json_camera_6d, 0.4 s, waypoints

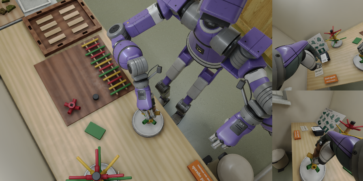R 74 83 1134, 33 45 83, -10 89 -45, 45, tips 15 17 124, 24 77 125, 6 77 125, -10 40 65. L 267 152 844, -6 40 92, 72 -62 32, 14, tips 15 -32 124, 23 -61 125, 6 -61 125, -10 -40 66. Base. Camera 1266, 6 -40 -92
{"right": {"position": [0.074, 0.083, 1.134], "rotation": [0.939, -0.067, -0.336, -0.096, 0.889, -0.447], "gripper": 0.045, "thumb": [0.015, 0.017, 0.124], "index": [0.024, 0.077, 0.125], "middle": [0.006, 0.077, 0.125], "ring": [-0.010, 0.040, 0.065]}, "left": {"position": [0.267, 0.152, 0.844], "rotation": [-0.695, -0.677, 0.243, 0.716, -0.621, 0.319], "gripper": 0.014, "thumb": [0.015, -0.032, 0.124], "index": [0.023, -0.061, 0.125], "middle": [0.006, -0.061, 0.125], "ring": [-0.010, -0.040, 0.066]}, "base": [0.000, 0.000, 0.000]}

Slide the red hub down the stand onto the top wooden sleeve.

{"right": {"position": [0.035, 0.070, 1.105], "rotation": [0.927, -0.027, -0.375, -0.158, 0.877, -0.454], "gripper": 0.045, "thumb": [0.014, 0.017, 0.124], "index": [0.024, 0.077, 0.125], "middle": [0.006, 0.077, 0.125], "ring": [-0.010, 0.040, 0.066]}, "left": {"position": [0.267, 0.152, 0.844], "rotation": [-0.695, -0.677, 0.243, 0.716, -0.621, 0.319], "gripper": 0.014, "thumb": [0.015, -0.032, 0.124], "index": [0.023, -0.061, 0.125], "middle": [0.006, -0.061, 0.125], "ring": [-0.010, -0.040, 0.066]}, "base": [0.000, 0.000, 0.000]}
